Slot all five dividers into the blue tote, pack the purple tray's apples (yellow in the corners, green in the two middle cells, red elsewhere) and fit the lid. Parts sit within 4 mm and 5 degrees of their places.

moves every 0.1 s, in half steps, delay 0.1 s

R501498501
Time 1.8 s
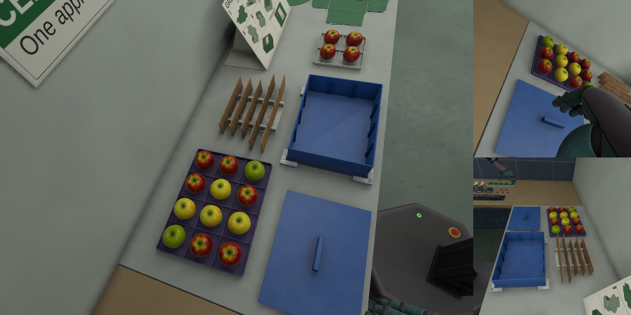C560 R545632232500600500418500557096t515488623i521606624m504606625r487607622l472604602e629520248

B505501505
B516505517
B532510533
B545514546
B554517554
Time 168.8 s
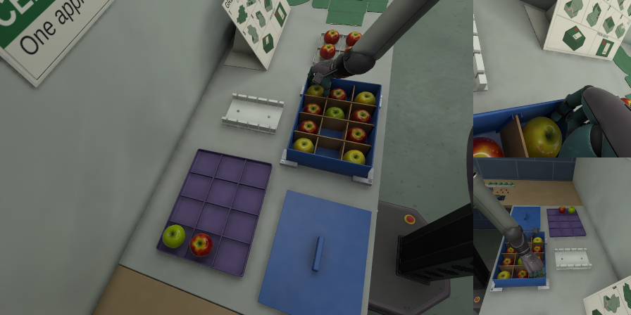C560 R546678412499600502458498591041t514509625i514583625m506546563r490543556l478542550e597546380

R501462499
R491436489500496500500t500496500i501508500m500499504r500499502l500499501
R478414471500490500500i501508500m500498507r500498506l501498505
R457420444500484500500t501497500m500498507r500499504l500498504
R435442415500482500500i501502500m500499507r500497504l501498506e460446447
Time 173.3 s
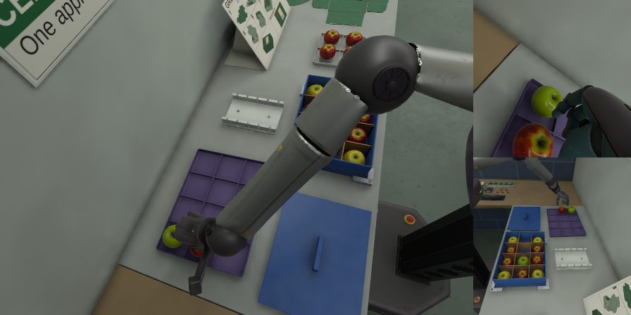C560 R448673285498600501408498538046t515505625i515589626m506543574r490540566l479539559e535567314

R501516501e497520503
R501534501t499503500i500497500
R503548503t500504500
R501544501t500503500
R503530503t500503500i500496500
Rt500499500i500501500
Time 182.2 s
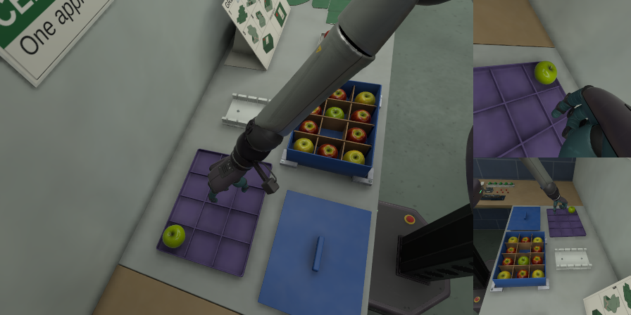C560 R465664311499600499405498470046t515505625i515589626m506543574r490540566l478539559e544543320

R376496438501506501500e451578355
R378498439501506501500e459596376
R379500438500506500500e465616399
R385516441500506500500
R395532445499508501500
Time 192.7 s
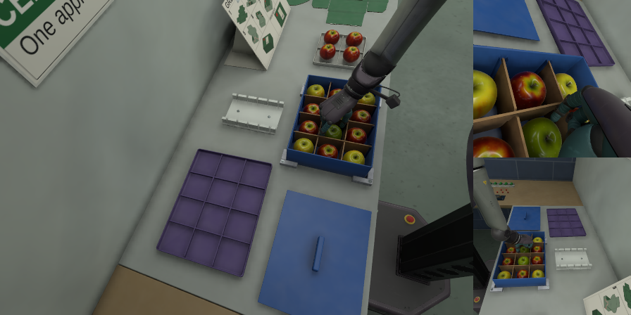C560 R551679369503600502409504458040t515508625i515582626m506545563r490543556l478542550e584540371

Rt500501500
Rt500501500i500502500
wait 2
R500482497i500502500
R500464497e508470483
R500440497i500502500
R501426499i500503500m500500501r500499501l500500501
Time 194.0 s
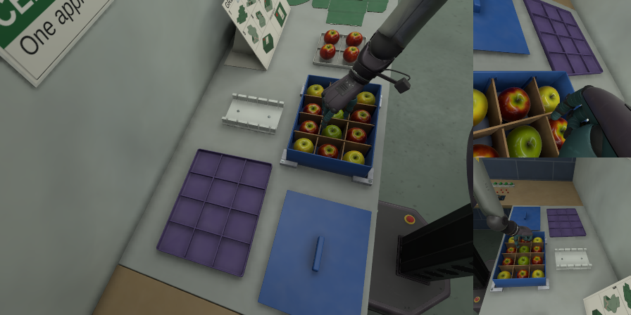C560 R551664369503600502409504458040t515509625i515585626m506543571r490541561l478540555e586527361

Rr500500502
Rm500500501r500500502l501500502
Rr500500502
Rt500499500i500501500m500500501
Rt500495501i501506501m499501512r500500503l500500502
Rt500488500i503511500m498511532r499501527l502495512
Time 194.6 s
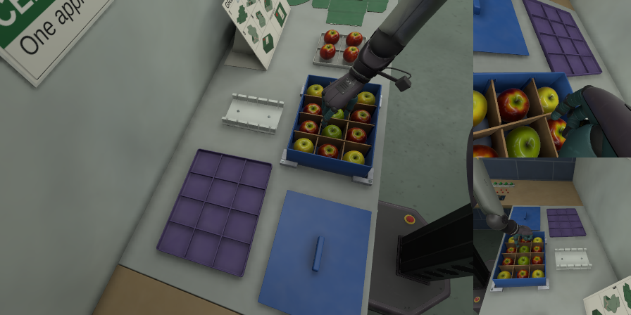C560 R551664369503600502410504458041t515508625i515585626m506543575r490541565l479539557e586527361

Rt501483499i505517499m498540547r496526552l499508539
Rt501484498i505512499m499559537r496552552l495540548
Ri503509498m500551517r498563528l491567529
Rm500523502l493552508
Rm500509499r501519498l499527494
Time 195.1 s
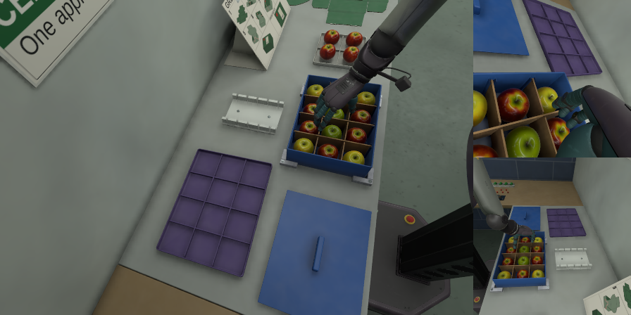C560 R551664369503600502410504458096t515488623i521605624m504603626r487600623l472595607e586527361

Rr501507498l500509496
R500498492t500515501i500486501m500490500r500491499l501484504
R495498476500504500500t500517501i500485501l500494503
R488498452500508500500t500514501i500487500m500488500r500489500l501495502
R481500425500514503500t500512500i500489500m500488500r500488500l500492501
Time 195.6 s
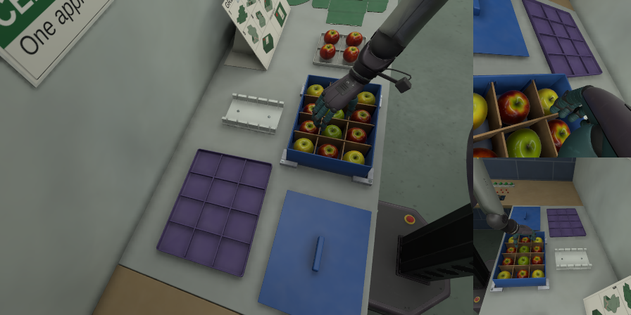C560 R551664367503600502409504459076t516502624i521592625m504595625r487596622l472592608e586527361

R475498403500518503500t499514500i500487500m500488500r500488500l500482502
R473498390500522503500t500513500i500488500m500488500r500488500l500484501
R473498384499522501500t500511500i500488500m500488500r500488500l500489500
R474500383499522501500t500509500i500493500m500488500r500488500
R473500384499522501500t500502500i500495500m500495500r500495500
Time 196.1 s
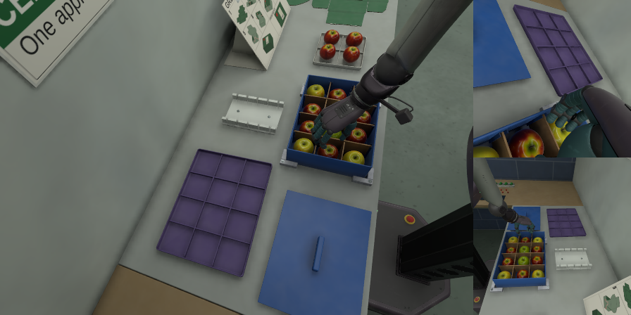C560 R544663344502600501404502472038t515521625i521573625m504574626r487575622l472573609e583525357

R472498386501524501500t500503500i500497500m500495500r500495500
R472498386501524501500t500501500i500498500m500499500
R473498387501524501500t500506498i500497499m500497499r500497500
R473500387500524503500t500502500i500499500m500499500
R473500387500524503500t500505499i500497499m500498499
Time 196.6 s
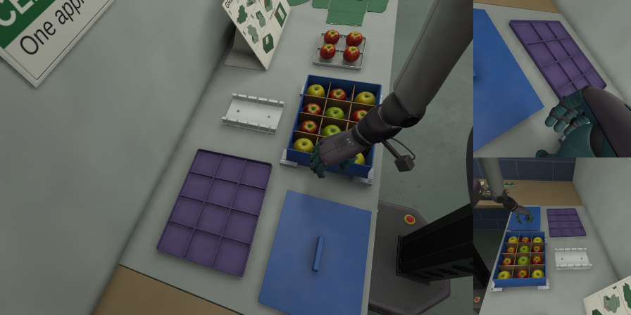C560 R539663323501600501401501487029t515525624i521569625m504570625r487571622l472572609e569524342

R472500386500524503500t500499500i500501500m500500501
R472498386501524501500t500498500
R472498386500522503500
R472498386500522503500i500500501
R473504387499524501500
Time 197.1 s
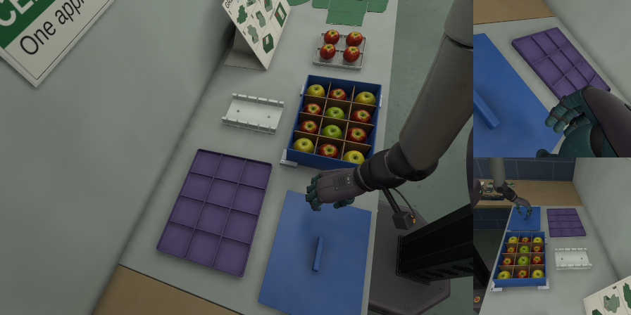C560 R533663300500600501400500503030t515524624i521570625m504570626r487570622l472572609e557525316

R473514390499526501500m500500499
R477532400499528501500
R482556418500528503500
R488568446500526503500
R494566472501520501500
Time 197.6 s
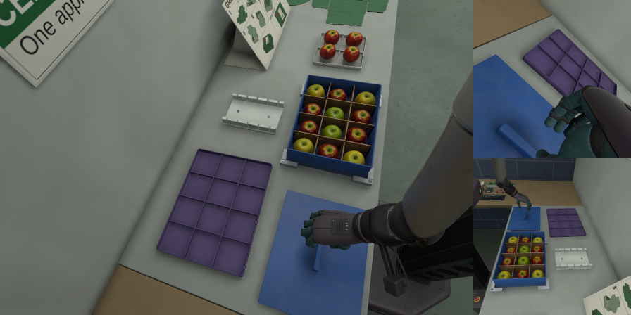C560 R527669279499600500402499521030t515524624i521569626m504570625r487570622l472572609e553530293

R498548490
R503528497500506500500
hold
R503502500
hold
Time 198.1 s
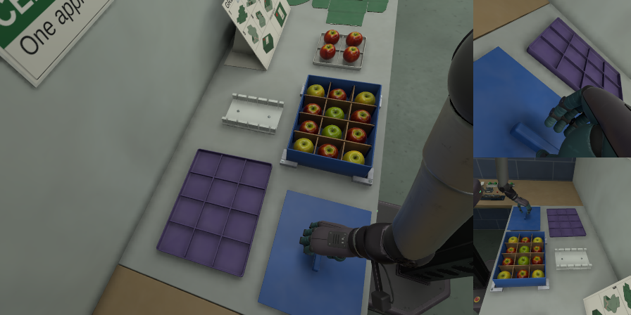C560 R527678276499600501404499528030t515524624i521569626m504570625r487570622l472572609e547540286

hold
R501516501
R501534504
R501548504
R501546504
R501532501
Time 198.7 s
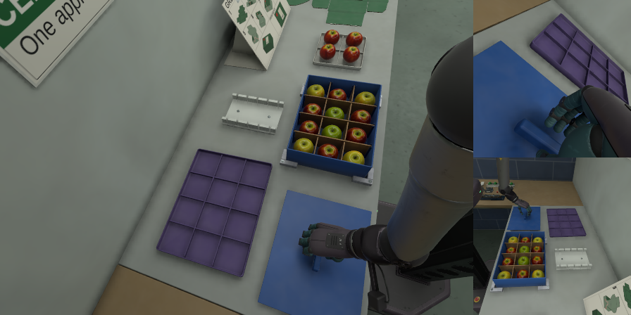C560 R527684276499600501404499528030t515524624i521569626m504570625r487570622l472572609e543547286

hold
hold
Rt500504500i500494499m500496500r500495500l501495500
hold
Ri500494500m500496501r500494500l500495500
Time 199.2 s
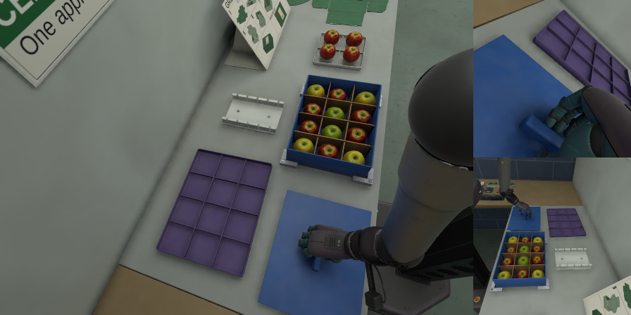C560 R527686276499600501404499528026t515526624i521566625m504568625r487568622l472570609e542549285

Rt500503500i500496500m500496500r500494500l500495500
Ri500496500m500495500r500494500l500495500
Rt500503501i500495500m500494500r500494500l500495500
Rt500503500i501500500m500495500r500494500l500495500
Rt500504500i500501500m500495500r500494500l500495500
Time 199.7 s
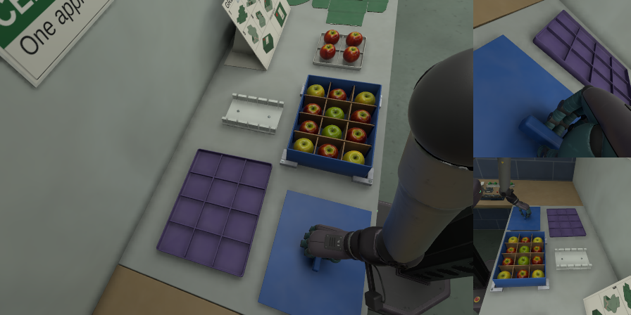C560 R527686276499600501404499528015t515530625i521560626m504560626r487558622l472561609e542549285

Rt500501500m500494500r500499500l500495500
Rt500502500i500499500m500499500r500498499
Rt500509498i500495499m500499499r501497499
Rt501516495i500492498m500498498
Rt502519493i500492497m500496497r501497499
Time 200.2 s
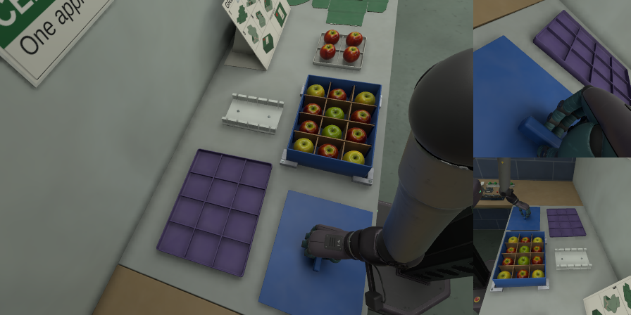C560 R527686276499600501404499528013t515531625i521559625m504558626r487556622l472556609e542549285

Rt501518494r500496498
Ri499491497m500494497l500498500
Rm501494498
hold
Rt501518494r501497499l501499500
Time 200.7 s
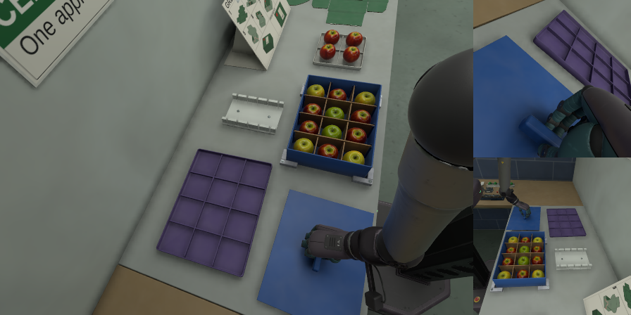C560 R527686276499600501404499528011t516532624i521558625m504557625r487556622l472555609e542549285

hold
hold
hold
R503498503
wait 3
R503478503
